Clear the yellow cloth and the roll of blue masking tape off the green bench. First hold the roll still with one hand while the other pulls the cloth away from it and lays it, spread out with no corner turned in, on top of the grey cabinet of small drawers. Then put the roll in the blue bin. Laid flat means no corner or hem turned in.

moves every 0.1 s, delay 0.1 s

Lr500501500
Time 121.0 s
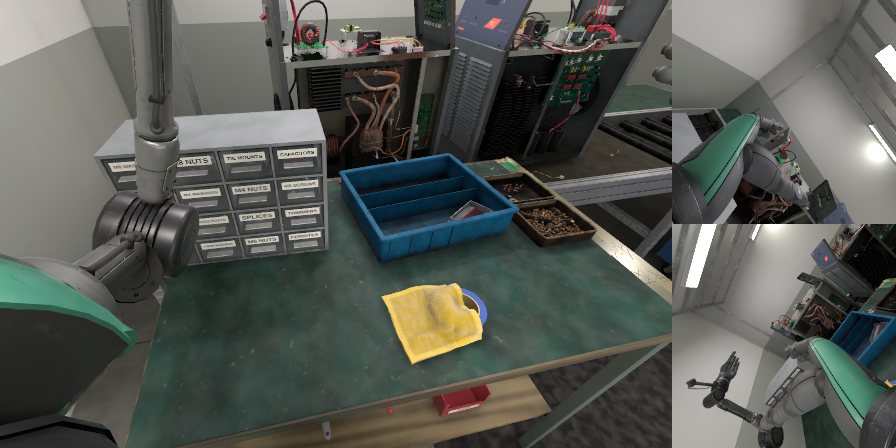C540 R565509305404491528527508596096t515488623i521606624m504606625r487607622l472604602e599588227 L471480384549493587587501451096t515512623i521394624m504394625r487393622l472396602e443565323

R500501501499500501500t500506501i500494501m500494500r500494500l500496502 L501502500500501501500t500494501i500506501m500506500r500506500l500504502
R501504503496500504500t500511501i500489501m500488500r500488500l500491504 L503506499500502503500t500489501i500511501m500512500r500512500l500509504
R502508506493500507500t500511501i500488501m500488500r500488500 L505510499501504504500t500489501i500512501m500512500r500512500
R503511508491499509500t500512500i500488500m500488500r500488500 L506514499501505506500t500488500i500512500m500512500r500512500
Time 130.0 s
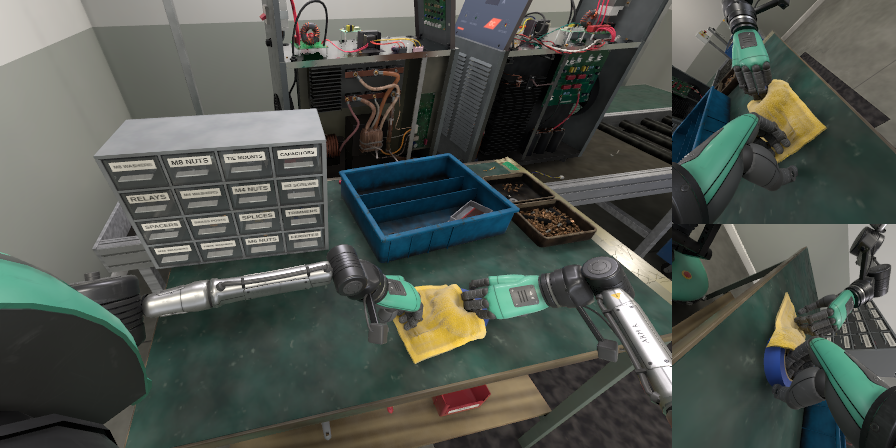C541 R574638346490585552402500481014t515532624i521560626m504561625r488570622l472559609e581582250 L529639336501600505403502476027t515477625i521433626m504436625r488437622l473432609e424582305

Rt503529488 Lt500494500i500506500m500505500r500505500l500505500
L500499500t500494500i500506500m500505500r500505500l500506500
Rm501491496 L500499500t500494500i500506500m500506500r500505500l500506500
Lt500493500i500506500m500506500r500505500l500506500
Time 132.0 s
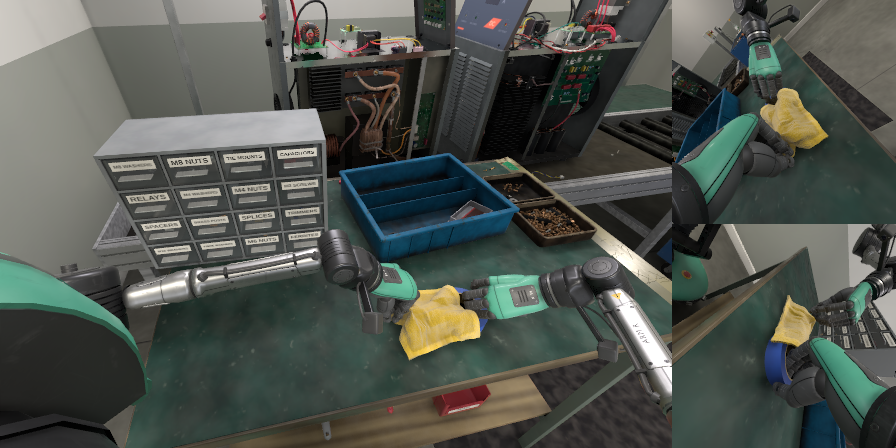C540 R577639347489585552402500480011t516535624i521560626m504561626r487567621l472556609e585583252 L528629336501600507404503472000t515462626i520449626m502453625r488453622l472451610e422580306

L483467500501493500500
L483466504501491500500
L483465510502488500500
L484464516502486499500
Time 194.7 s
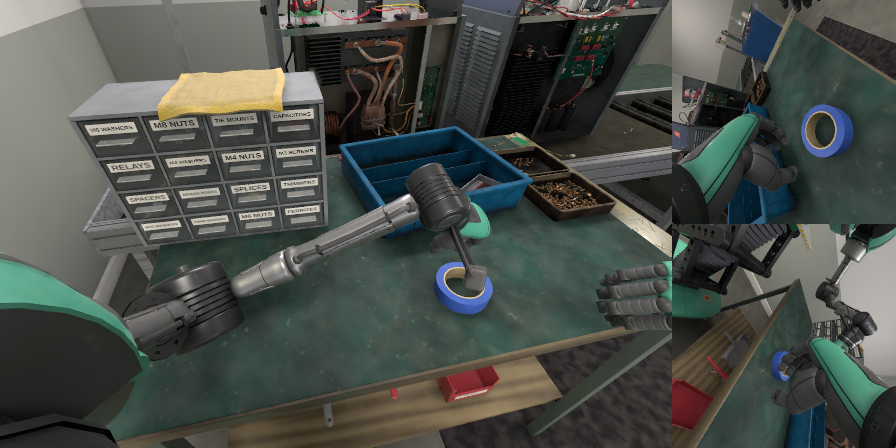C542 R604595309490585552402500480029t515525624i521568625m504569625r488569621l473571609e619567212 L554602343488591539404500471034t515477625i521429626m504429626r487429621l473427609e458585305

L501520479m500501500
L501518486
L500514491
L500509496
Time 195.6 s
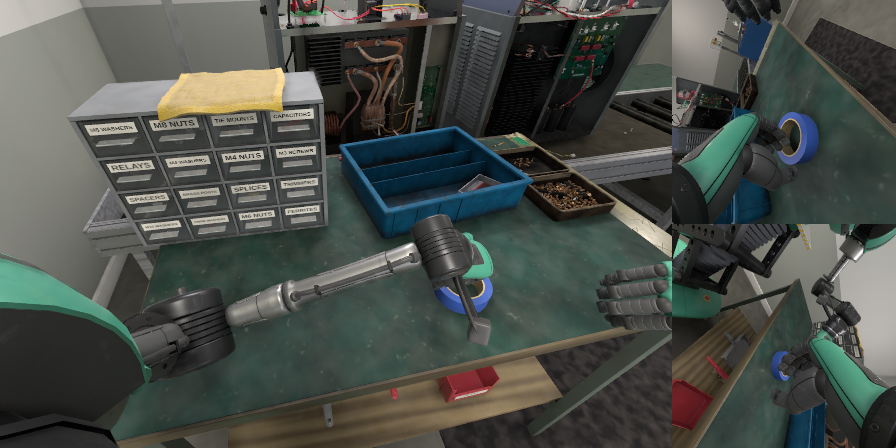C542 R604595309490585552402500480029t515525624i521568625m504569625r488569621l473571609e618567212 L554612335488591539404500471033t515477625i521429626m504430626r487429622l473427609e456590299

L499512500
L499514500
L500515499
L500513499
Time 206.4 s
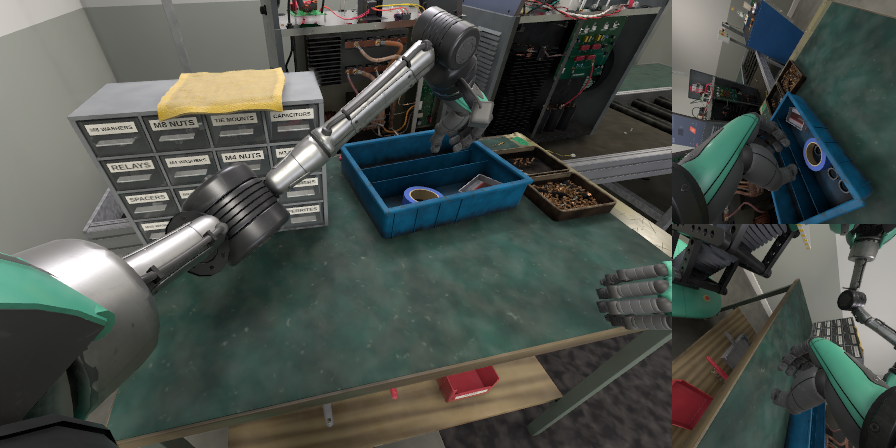C542 R604595309490585552402500480029t515525624i521568625m504569625r488569621l473571609e618567212 L555567378483591537405494471029t515475624i521431625m504431625r488431622l472429609e474558318

hold
hold
hold
hold
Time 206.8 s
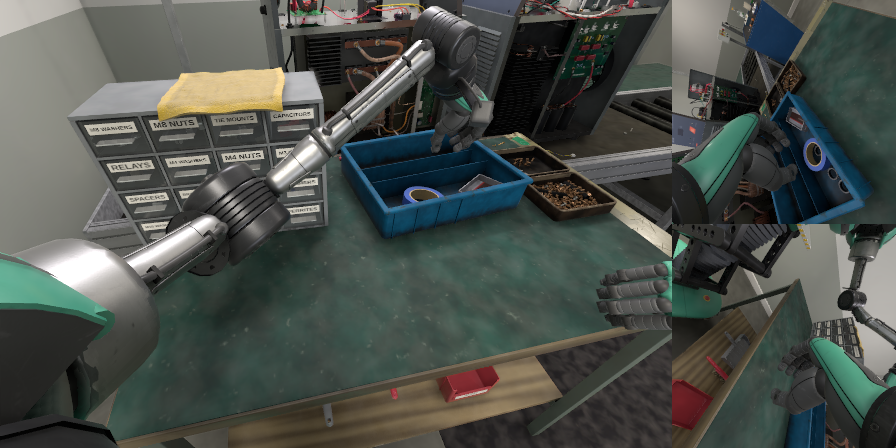C542 R604595308490585552402500480029t515525624i521568625m504569625r488569621l473571609e618567212 L555567378483591537405494471029t515475624i521431625m504431625r488431622l472429609e474558318

hold
hold
hold
hold
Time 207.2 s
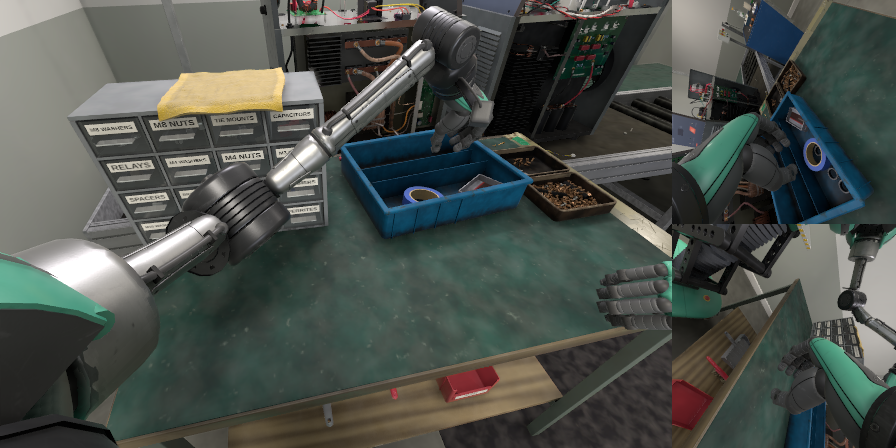C542 R604595309490585552402500480029t515525624i521568625m504569625r488569621l473571609e619567212 L555567378483591537405494471029t515475624i521431625m504431625r488431622l472429609e474558318

done
